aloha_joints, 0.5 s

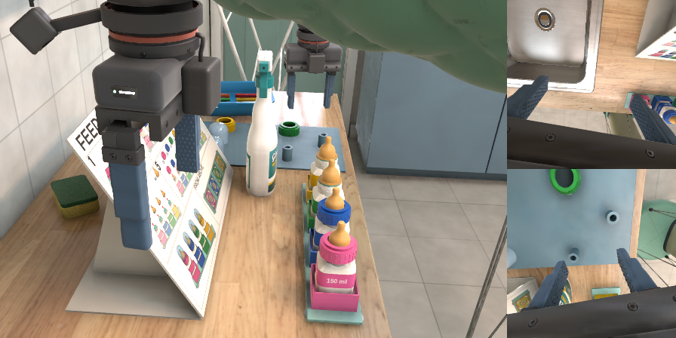R joints 74 51 -95 126 -109 82 -30, 576 -160 1036, 0 0 -100, -95 -30 0, 66. L joints 69 81 -68 115 87 -92 34, 633 526 1208, 0 0 -100, 0 -100 0, 110. Torso joints 885. Base. Camera 492 874 1430, 17 -86 -48, -98 -20 2
[1.206, 1.410, -1.194, 2.013, 1.522, -1.605, 0.591, 1.00, 1.292, 0.882, -1.661, 2.207, -1.903, 1.431, -0.518, 0.60, 0.885, 0.000, 0.000, 0.000]

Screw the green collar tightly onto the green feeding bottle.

[1.204, 1.410, -1.195, 2.011, 1.521, -1.603, 0.589, 1.00, 1.293, 0.996, -1.707, 2.092, -1.901, 1.326, -0.997, 0.60, 0.886, 0.000, 0.000, 0.000]
